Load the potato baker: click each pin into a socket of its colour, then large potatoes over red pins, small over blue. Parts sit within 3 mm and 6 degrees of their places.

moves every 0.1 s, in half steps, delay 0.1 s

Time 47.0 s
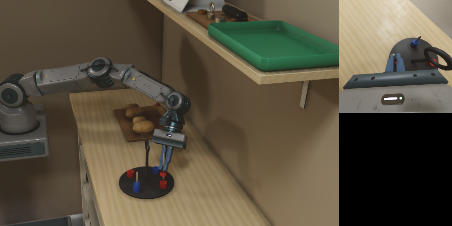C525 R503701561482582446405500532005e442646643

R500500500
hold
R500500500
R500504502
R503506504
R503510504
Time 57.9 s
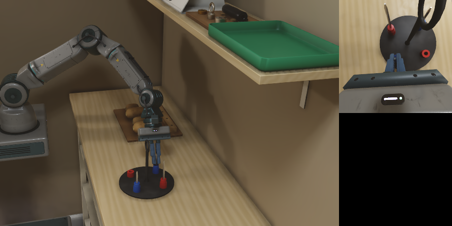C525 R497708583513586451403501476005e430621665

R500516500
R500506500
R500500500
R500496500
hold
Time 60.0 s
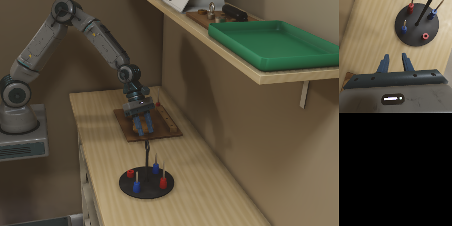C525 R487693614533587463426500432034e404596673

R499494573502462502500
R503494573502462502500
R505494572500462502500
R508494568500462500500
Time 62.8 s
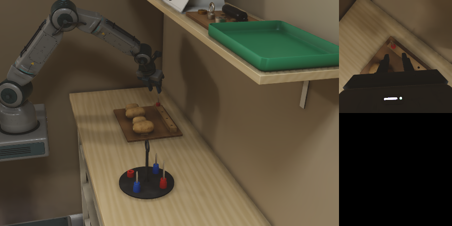C525 R491689708521587545590500457034e406595653

R501510514502490500500
hold
hold
hold
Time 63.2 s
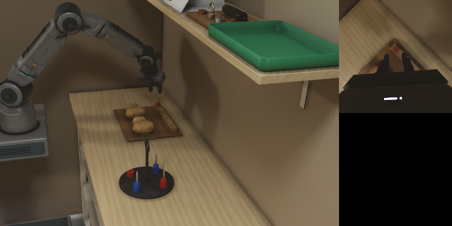C525 R491691711518586547593500464034e410598653

R506526513
R511550525
R514564532
R513558528
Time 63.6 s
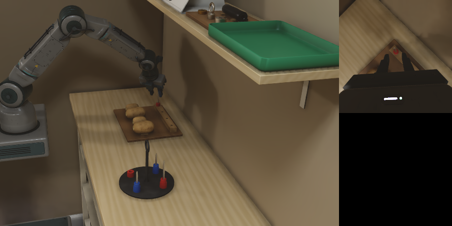C525 R493698714518586547593501464034e413601654

R510544523
R507532517
R502516510
hold
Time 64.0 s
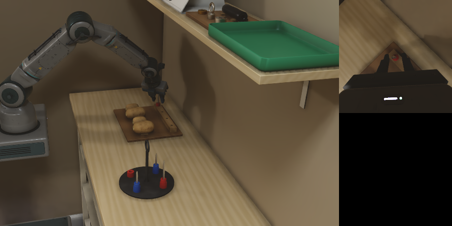C525 R495707719518586547593500464034e419606657

hold
R502498498500500498466
hold
R500500500
hold
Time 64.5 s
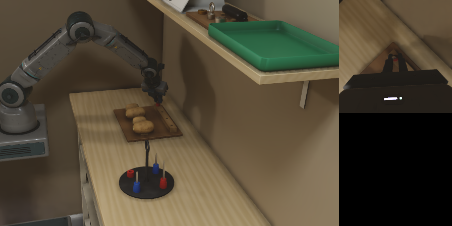C525 R495707719519586547593500464005e419607657

hold
hold
R500470498
R499442492
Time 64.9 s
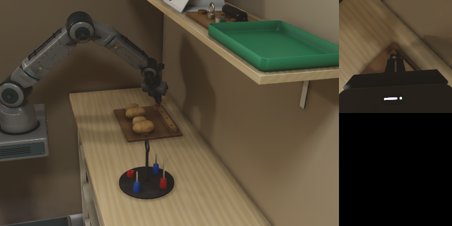C525 R495707719519586547593500464005e419607657

R492432459500504500500
R488444423500506500500
R484458399500506502500e454462458
R483470393500506502500
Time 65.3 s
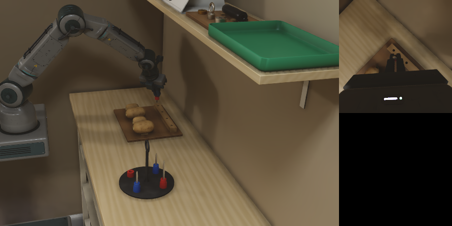C525 R493694708520586546592499461005e412600653

R482480391500508500500
R482482387500508500500
R480484388500508500500
R480488390500508500500
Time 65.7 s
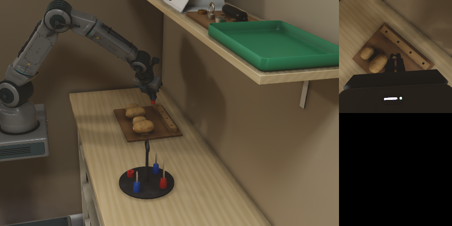C525 R489689685522586545590500456005e403594644

R482492389500508500500
R482492387502508500500
R480498388502508500500
R480504388500508500500
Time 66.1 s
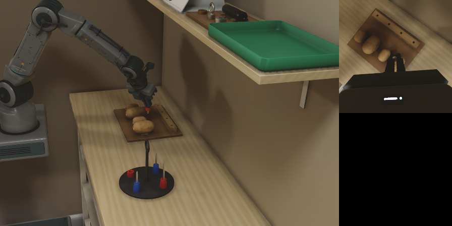C525 R485688661525586545587500451005e396591636

R480510390498506500500
R480516390500506500500
R484516389500508500500
R485514387500508500500
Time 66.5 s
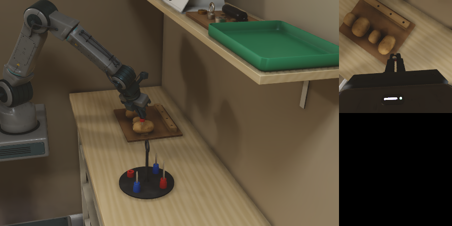C525 R480690638528586543584500446005e392591628

R489510386498508500500
R489508386498506500500
R491506386498506502500
R494506387500506502500
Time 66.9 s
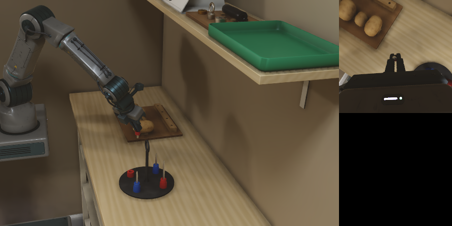C525 R478692614529586541582500442005e391594619

R494508387500506500500
R494510387500506498500
R495516393
R495524407498504500500
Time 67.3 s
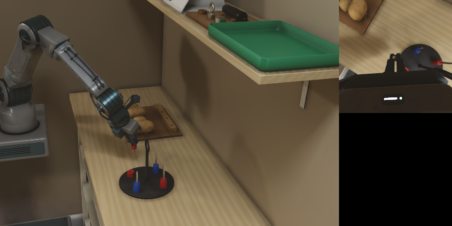C525 R476694587531586540579500439005e393602606

R496534436
R497536464
R499524486500502500500
hold
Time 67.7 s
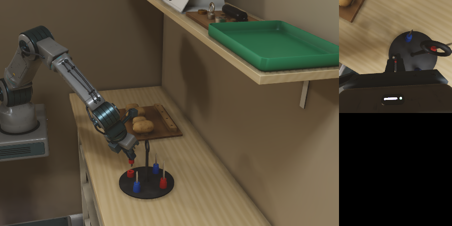C525 R476701578531587539578500438005e395607601

R500500500
hold
hold
R498506498
R496514499
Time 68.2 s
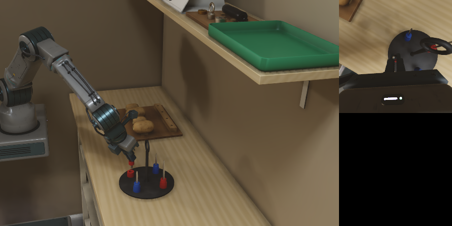C525 R476701578531587539578500437005e395607600

R496516499
R498514500
R500516500
R500520500
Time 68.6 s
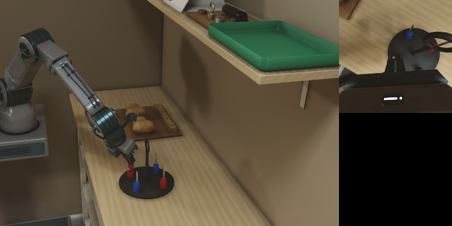C525 R475704578531587539578500437005e395608599

R500526500
R500530500
R500530500
R500530502
